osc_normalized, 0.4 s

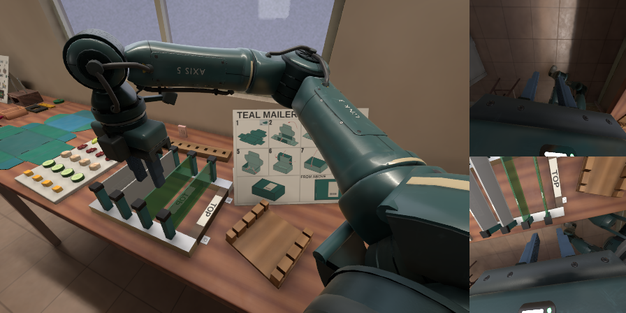R 422 -88 233, 3 -5 -100, -86 -50 0, 35. L 342 417 217, 0 0 -100, 30 -95 0, 35. Base. Camera 99 -52 488, 65 -48 -59, -60 -80 0

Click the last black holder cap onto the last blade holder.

[-0.003, -0.002, 0.015, 0.000, 0.000, 0.000, 0.37, 0.000, 0.000, 0.000, 0.000, 0.000, 0.000, 0.37, 0.000, 0.000, 0.000]
